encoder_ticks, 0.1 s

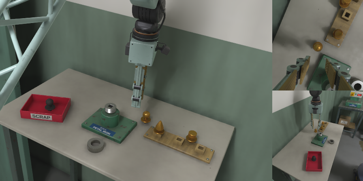R joints -6 50 84 1 46 -101, 918 97 114, -1 1 -100, -96 -29 1, 48. Torso joints 162. Camera 74 -277 713, 77 35 -53, 46 -88 8
1980,2621,3006,2059,2570,893,48,162

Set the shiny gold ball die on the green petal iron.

1999,2636,2998,2046,2554,924,48,162
